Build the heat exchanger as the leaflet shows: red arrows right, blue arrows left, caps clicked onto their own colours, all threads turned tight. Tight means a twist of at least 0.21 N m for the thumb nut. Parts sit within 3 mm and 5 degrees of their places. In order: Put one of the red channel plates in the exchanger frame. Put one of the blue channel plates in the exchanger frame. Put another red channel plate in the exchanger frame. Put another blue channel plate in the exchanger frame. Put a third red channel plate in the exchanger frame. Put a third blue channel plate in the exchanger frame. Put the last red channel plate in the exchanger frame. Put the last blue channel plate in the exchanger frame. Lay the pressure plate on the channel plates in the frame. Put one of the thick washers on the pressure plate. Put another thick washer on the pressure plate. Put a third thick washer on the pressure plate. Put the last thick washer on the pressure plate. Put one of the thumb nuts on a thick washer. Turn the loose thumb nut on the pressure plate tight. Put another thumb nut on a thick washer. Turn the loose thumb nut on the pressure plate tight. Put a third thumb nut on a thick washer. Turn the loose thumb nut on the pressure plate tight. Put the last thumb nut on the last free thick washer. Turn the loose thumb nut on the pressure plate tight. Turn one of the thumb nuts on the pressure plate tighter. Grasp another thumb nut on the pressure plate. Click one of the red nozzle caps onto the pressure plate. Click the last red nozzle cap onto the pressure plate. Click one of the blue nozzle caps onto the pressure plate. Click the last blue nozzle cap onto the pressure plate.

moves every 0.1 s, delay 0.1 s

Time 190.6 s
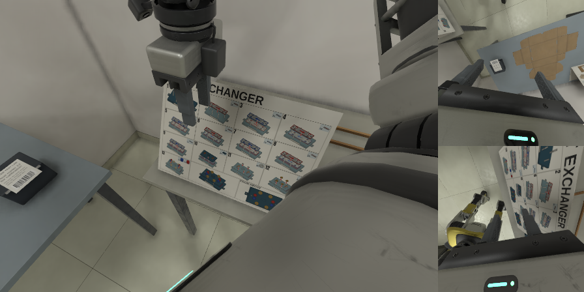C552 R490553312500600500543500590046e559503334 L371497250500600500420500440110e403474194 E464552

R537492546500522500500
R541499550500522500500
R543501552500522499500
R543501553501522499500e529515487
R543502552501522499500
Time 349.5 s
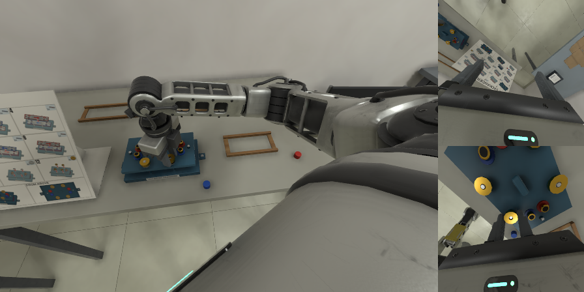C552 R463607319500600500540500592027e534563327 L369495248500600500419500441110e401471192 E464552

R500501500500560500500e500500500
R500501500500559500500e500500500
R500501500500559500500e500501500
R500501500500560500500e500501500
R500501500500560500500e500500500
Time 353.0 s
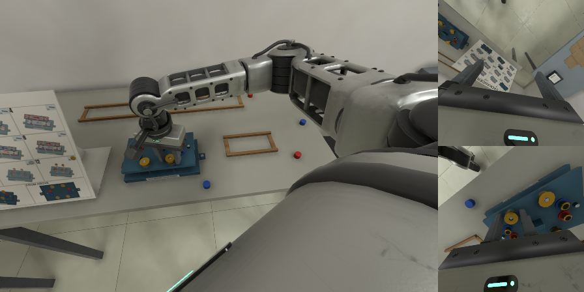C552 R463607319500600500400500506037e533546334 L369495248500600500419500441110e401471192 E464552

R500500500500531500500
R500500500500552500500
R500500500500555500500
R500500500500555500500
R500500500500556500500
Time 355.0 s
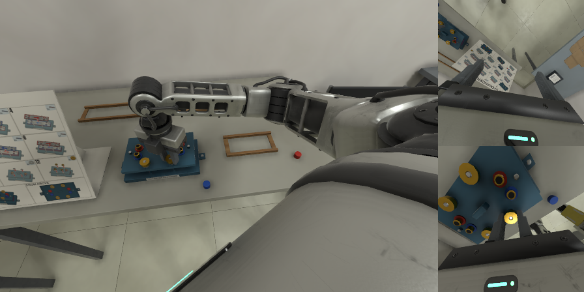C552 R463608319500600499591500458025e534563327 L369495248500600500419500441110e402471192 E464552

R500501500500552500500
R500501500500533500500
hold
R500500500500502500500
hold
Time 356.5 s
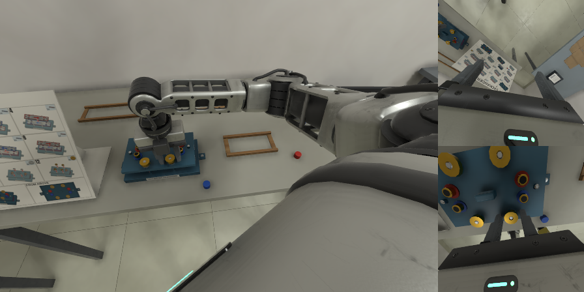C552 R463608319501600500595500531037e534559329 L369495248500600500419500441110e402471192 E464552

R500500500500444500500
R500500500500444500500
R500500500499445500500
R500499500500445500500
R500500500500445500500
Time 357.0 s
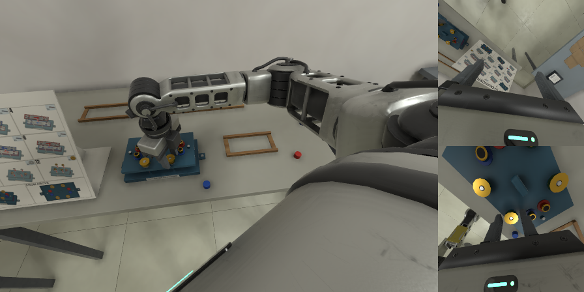C552 R463608319501600500523500597037e533554332 L369495248500600500419500441110e402471192 E464552

R500500500500444500500
R500500501500444500500
R500500500499445500500
R500500500499445500500
R500500500500444500500
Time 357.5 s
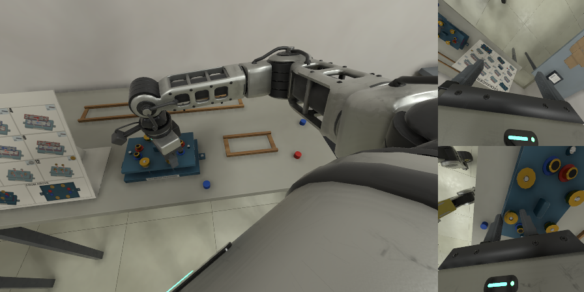C552 R463608319500600500429500570037e533549333 L369495248500600500419500441110e401471192 E464552

R500500500500444500500
R500500500500445500500
R500500500500452500463
R500499500500490500500
R500500500500531500500
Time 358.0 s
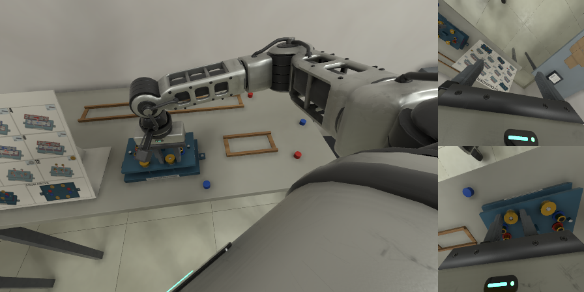C552 R463608319500600500401500487037e533545334 L369495248500600500419500441110e402471192 E464552

R500500500500551500500
R500501500500555500500
R500500500500556500500
R500500500500556500500
R500500500500555500500
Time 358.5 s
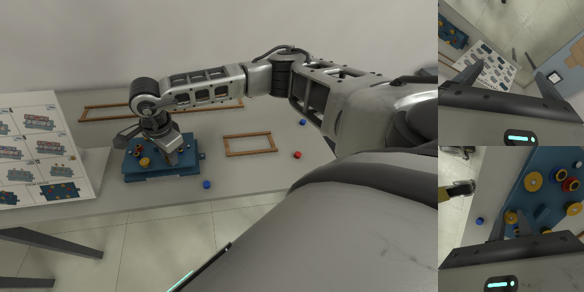C552 R463608319500600500431500572025e533549333 L369495248500600500419500441110e401471192 E464552

R500500500500555500500
R500500500500556500500
R500500500500556500500
R500500500500556500500
R500500500500556500500
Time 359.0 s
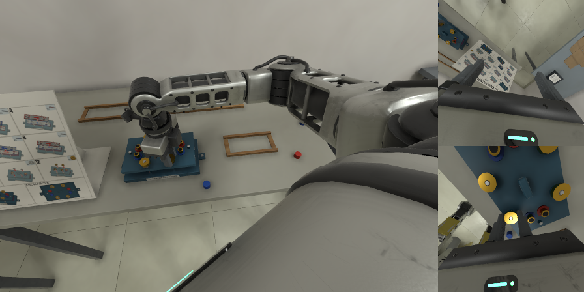C552 R463608319500600500526500597025e534553332 L369495248500600500419500441110e402471192 E464552

R500500500500555500500
R500500500500555500500
R500501500500556500500
R500501500500556500500
R500501500500555500500
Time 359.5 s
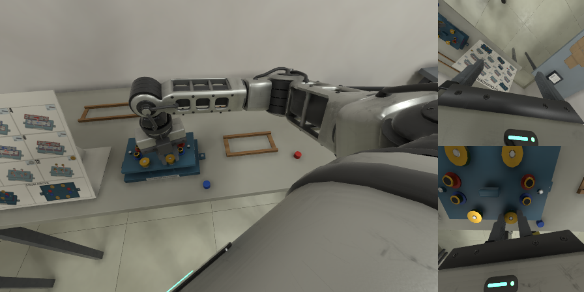C552 R463608319500600500596500528025e534558330 L369495248500600500419500441110e402471192 E464552

R500501500500555500500
R500501500500556500500
R500501500500556500500
R500501500500555500500
R500501500500552500500
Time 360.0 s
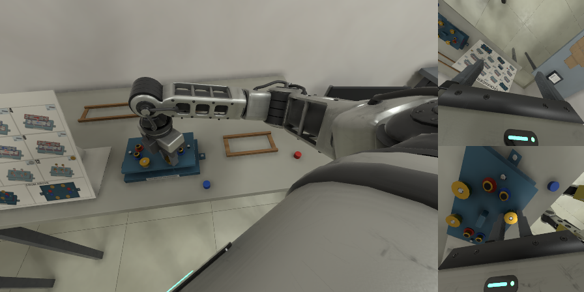C552 R463608319500600500574500433025e534564326 L369495248500600500419500441110e402471192 E464552

R500501500500533500500
R500501500500512500500
hold
hold
R500500500500477500512
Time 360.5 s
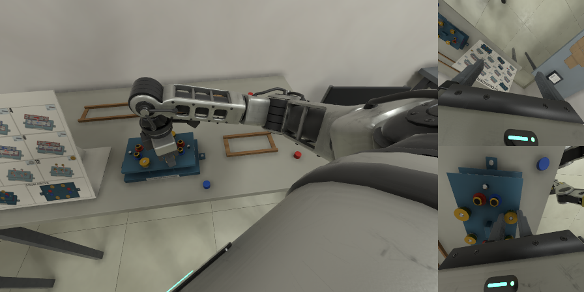C552 R463608319500600500542500409025e533568324 L369495248500600500419500441110e401471192 E464552

R500500500500454500500
R500500500500445500500
R500500500500445500500
R500500500500445500500
R500500500500445500500
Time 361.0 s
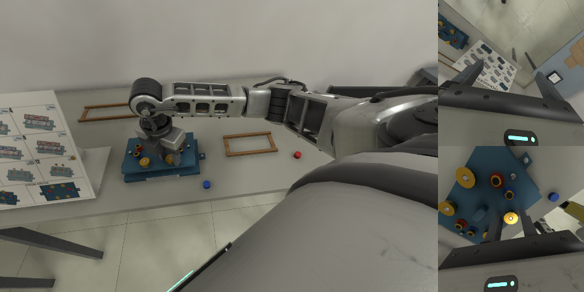C552 R463608319500600500596500470037e534563327 L369495248500600500419500441110e401471192 E464552

R500500500500444500500
R500500500500444500500
R500500501500445500500
R500500500500445500500
R500499500500444500500
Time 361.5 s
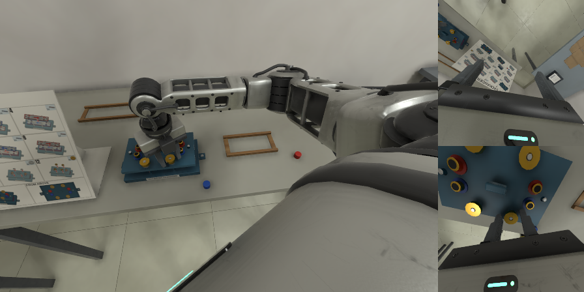C552 R463608319500600500575500566037e534557330 L369495248500600500419500441110e401471192 E464552

R500499499500444500500
R500500500500445500500
R500500500500445500500
R500500501500445500500
R500500501500444500500
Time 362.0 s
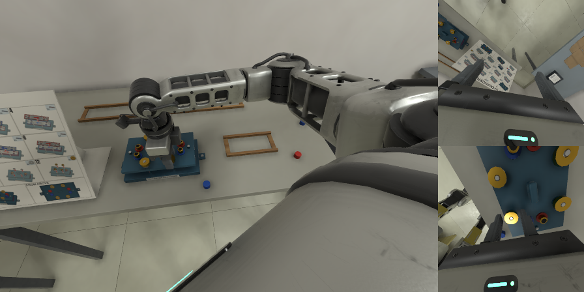C552 R463608319500600500482500598037e533552332 L369495248500600500419500441110e402471192 E464552

R500500500500444500500
R500500500500445500500
R500500500500445500500
R500500500500444500500
R500500499500444500500
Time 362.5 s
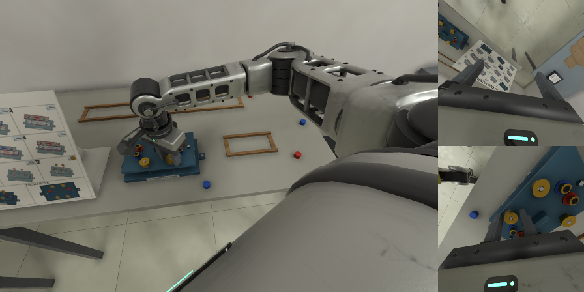C552 R463608319500600501407499536037e533547334 L369495248500600500419500441110e401471192 E464552

R500500500500452499463
R500500500500490500500
R500500500500531500500
R500500500500552500500
R500500500500556500500
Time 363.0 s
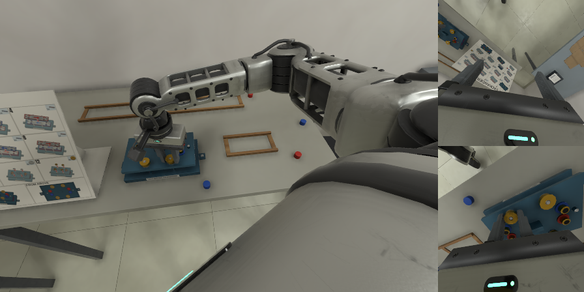C552 R463608319500600501402500519027e533546334 L369495248500600500419500441110e402471192 E464552

R500500500500556500500
R500500500500555500500
R500500500500555500500
R500500500500556500500
R500500500500556500500
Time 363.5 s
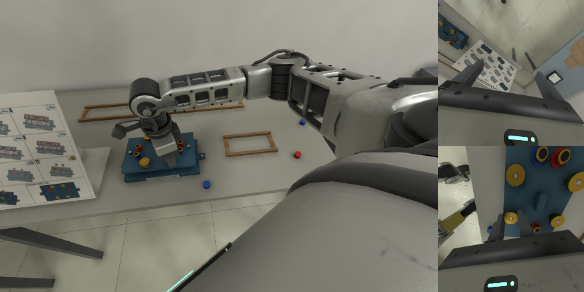C552 R463608319501600500465500594027e533550333 L369495248500600500419500441110e402471192 E464552

R500500500500556501500
R500500500500556501500
R500500500500555500500
R500500500500555500500
R500500500500556500500
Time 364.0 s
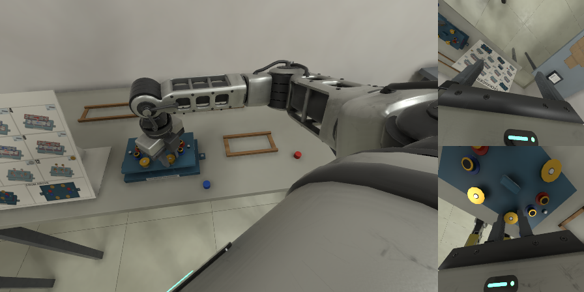C552 R463608319500600500562500579027e534555331 L369495248500600500419500441110e402471192 E464552

R500500500500556500500
R500500500500555500500
R500500500500555500500
R500500500500556500500
R500500500500556500500
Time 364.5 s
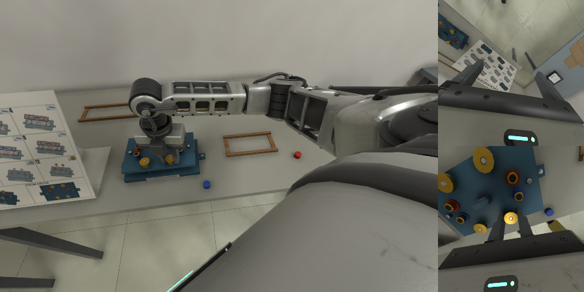C552 R463608319500600500599500488027e534561328 L369495248500600500419500441110e402471192 E464552

R500500500500555500500
R500500500500555500500
R500500500500552500500
R500500500500533500500
R500500500500512500500
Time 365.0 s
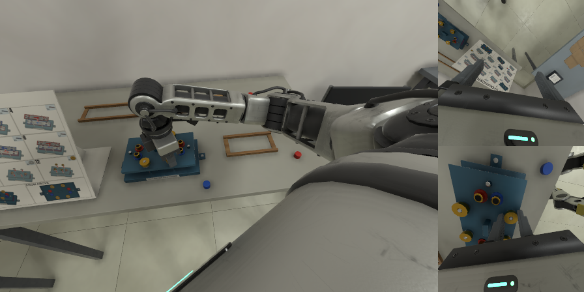C552 R463608319500600500546500411027e533567325 L369495248500600500419500441110e402471192 E464552

R500500500500502500500
hold
R500500500500496500510
R500500500500477500500
R500500500500457500500
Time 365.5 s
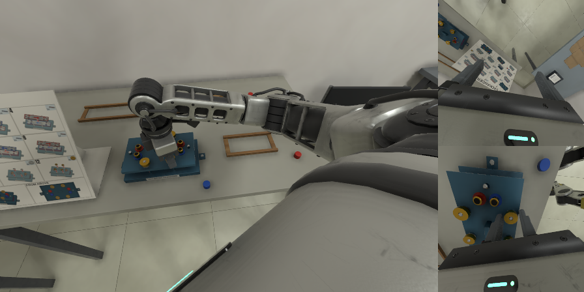C552 R463608319500600500548500412037e533567324 L369495248500600500419500441110e401471192 E464552

R500500500500447500500
R500500500500445500500
R500500500500444500500
R500500500500444500500
R500500500500445500500
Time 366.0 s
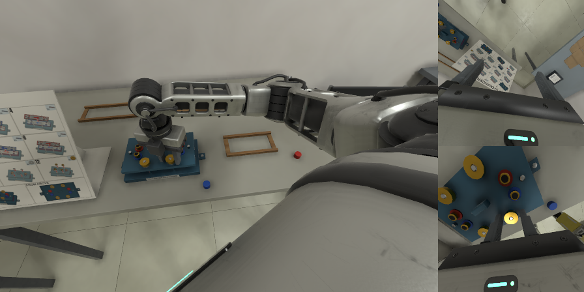C552 R463608319500600500600500491037e534561328 L369495248500600500419500441110e401471192 E464552

R500500500499445500500
R500500500500444500500
R500500500500444500500
R500500500500445500500
R500500500500445500500
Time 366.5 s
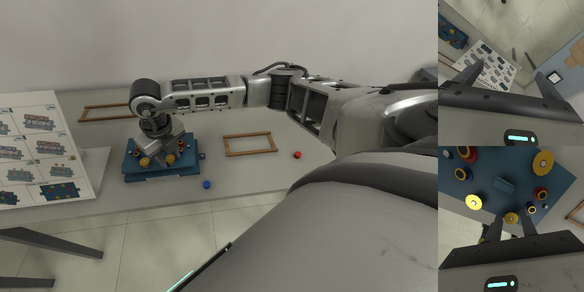C552 R463608319500600500560500580037e534556331 L369495248500600500419500441110e401471192 E464552

R500499500500444500500
R500500500500444500500
R501500500500445500500
R500500500500445500500
R500500500500445500500
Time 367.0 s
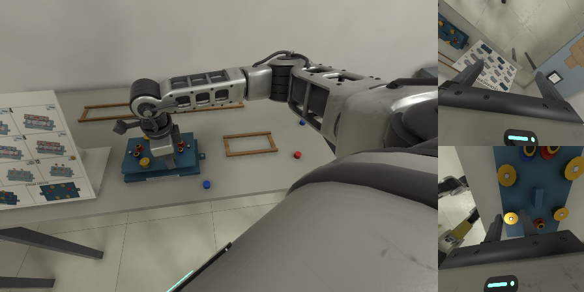C552 R463608319500600501463499593037e533551333 L369495248500600500419500441110e402471192 E464552

R500500500499444500500
R500500500500444500500
R500500500500445500500
R500500500500445500500
R500500501500452500463
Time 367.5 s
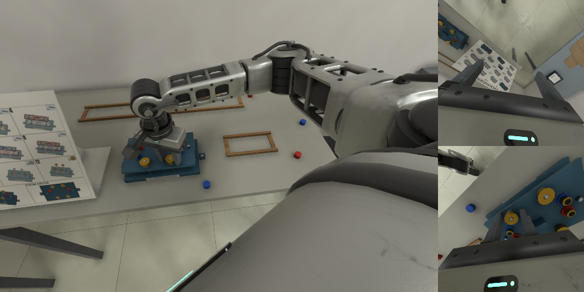C552 R463608319500600500401500516037e533547334 L369495248500600500419500441110e401471192 E464552

R500500500500490500500
R500500500500531500500
R500500500500551499500
R500500500500555500500
R500500500500556500500
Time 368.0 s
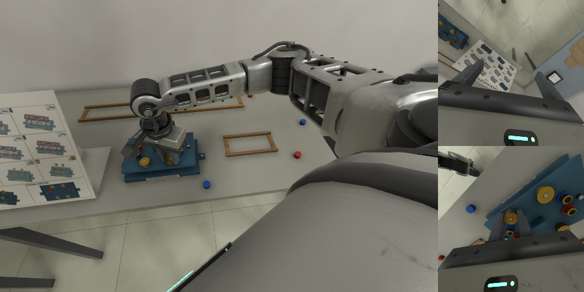C552 R463608319500600500408500538025e533547334 L369495248500600500419500441110e401471192 E464552

R500500500500556500500
R500500500500556500500
R500500500500556500500
R500500500500555500500
R500500500500555500500
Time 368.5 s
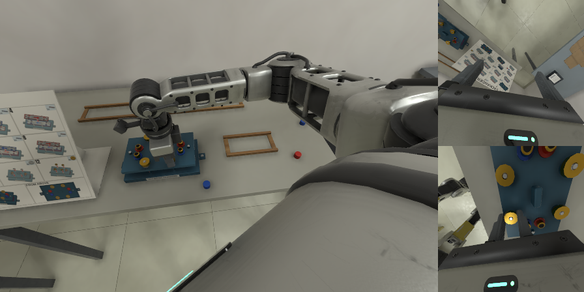C552 R463608319500600500485500599025e534551333 L369495248500600500419500441110e401471192 E464552

R500500500500556500500
R500500500500556500500
R500500500500555500500
R500500500500555500500
R500500500500556500500
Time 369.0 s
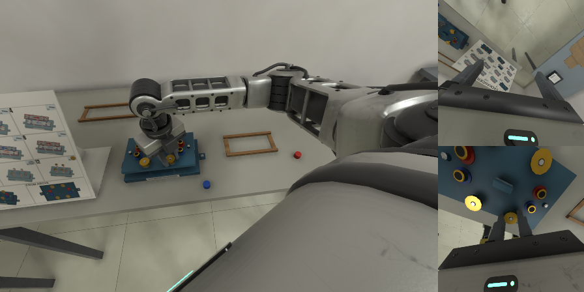C552 R463608319500600500576500564025e534556331 L369495248500600500419500441110e402471192 E464552

R500500500500556500500e501507497
R500500500500556500500
R500500500500555500500
R500500500500555500500
R500500500500556500500
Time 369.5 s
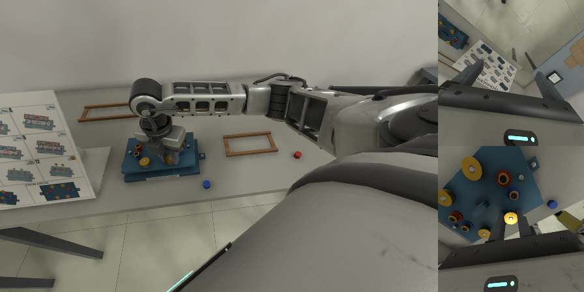C552 R463608319500600500595500468025e534561328 L369495248500600500419500441110e402471192 E464552

R500500500500556500500
R500500500500552500500
R500500500500533500500
hold
hold
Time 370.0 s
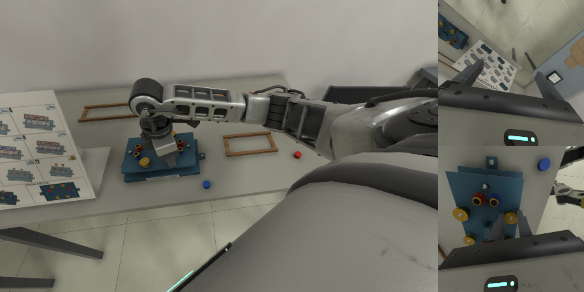C552 R463608319500600500542500409025e534567325 L369495248500600500419500441110e402471192 E464552

hold
R500500500500477500512
R500500500500454500500
R500500500500445500500
R500500500500445500500
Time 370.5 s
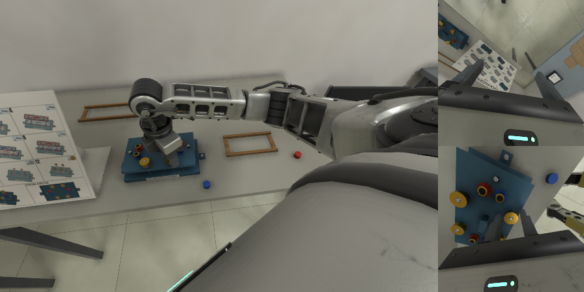C552 R463608319500600500576500435037e534564326 L369495248500600500419500441110e402471192 E464552

R500500500500445500500
R500500500500445500500
R500500500500445500500
R501500500500444500500
R500500500500444500500
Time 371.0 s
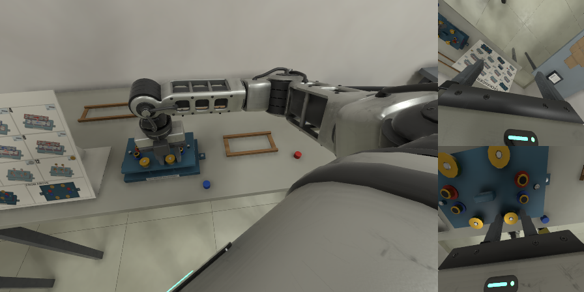C552 R463609319501600500595499531037e534558330 L369495248500600500419500441110e402471192 E464552

R500500500500444500500
R500500500499445500500
R500499500499445500500
R500500500500445500500
R500500500500444501500
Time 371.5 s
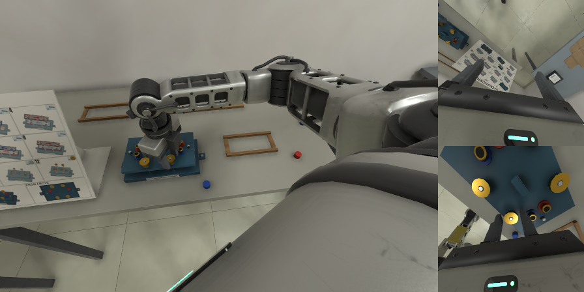C552 R463608319501600500523500597037e533553332 L369495248500600500419500441110e402471192 E464552

R500500500500444500500
R500500500500445500500
R499500500500445500500
R500500501500444500500
R500500500500444500500
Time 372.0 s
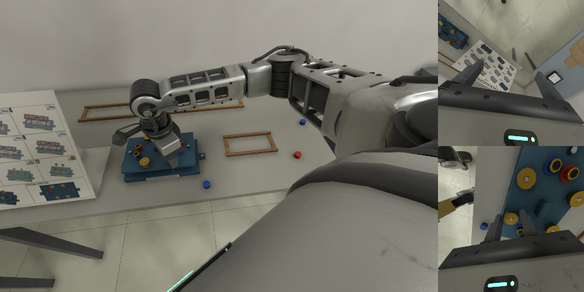C552 R463609319500600500429500570037e533549333 L369495248500600500419500441110e402471192 E464552

R500499500500445500500
R500500500500445500500
R500500500500452500463
R500500500500491500500
R500500500500533500500
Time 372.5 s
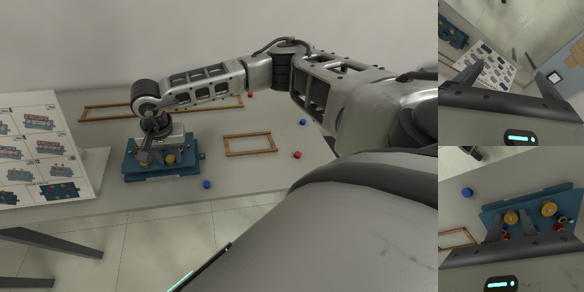C552 R463609319500600501401500487027e533545334 L369495248500600500419500441110e402471192 E464552

R500500500500555500500
R500500500500559500500
R500500500500559500500
R500500500500559500500
R500500500500559500500
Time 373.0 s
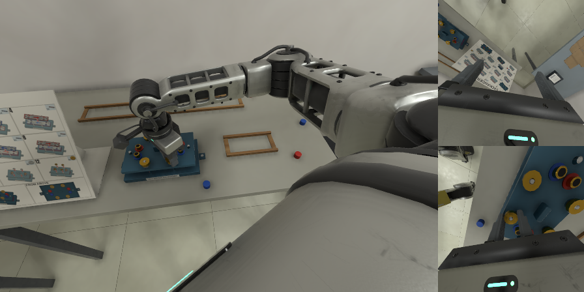C552 R463609319500600500435500576025e533548333 L369495248500600500419500441110e402471192 E464552

R500500500500559500500
R500500500500559501500
R500500500500560500500
R500500500500560500500
R500501500500559500500
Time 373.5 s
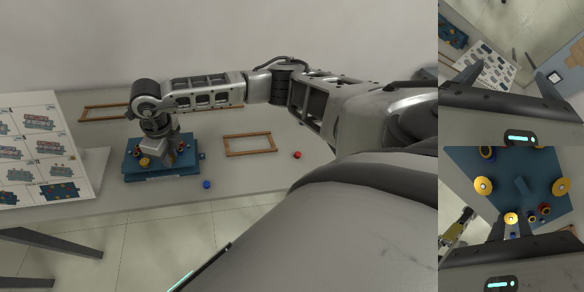C552 R463608319500600500536500593026e534553332 L369495248500600500419500441110e401471192 E464552

R500501500500559500500
R500500500500559500500
R500500500500559500500
R500500500500555500500
R500501500500536500500
